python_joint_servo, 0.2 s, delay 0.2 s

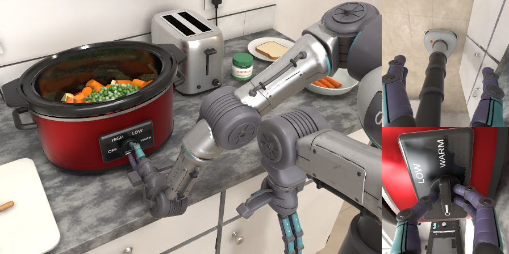R joints 67 7 -5 43 -92 -81 -23, 340 -421 89, 1 -100 0, 0 0 -100, 17, tips 0 -14 97, 8 15 97, -8 15 97. L joints 104 4 74 100 101 73 2, 273 -39 217, 0 0 -100, 0 -100 0, 83, tips 0 50 96, 8 -49 97, -8 -49 97. Torso joints 530. Camera 530 174 658, -39 -67 -63, -87 49 1
right.servo_j([1.165, 0.125, -0.082, 0.752, -1.606, -1.420, -0.405])
right.gripper.move(0.017)
right.move_thumb(0.000, -0.014, 0.097)
right.move_index(0.008, 0.015, 0.097)
right.move_middle(-0.008, 0.015, 0.097)
left.servo_j([1.809, 0.064, 1.291, 1.738, 1.770, 1.278, 0.040])
left.gripper.move(0.083)
left.move_thumb(0.000, 0.050, 0.096)
left.move_index(0.008, -0.049, 0.097)
left.move_middle(-0.008, -0.049, 0.097)
torso.move(0.530)

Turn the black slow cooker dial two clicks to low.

right.servo_j([1.162, 0.126, -0.082, 0.747, -1.605, -1.419, -0.408])
right.gripper.move(0.000)
right.move_thumb(0.000, -0.007, 0.097)
right.move_index(0.008, 0.007, 0.097)
right.move_middle(-0.008, 0.007, 0.097)
left.servo_j([1.809, 0.064, 1.291, 1.737, 1.770, 1.278, 0.040])
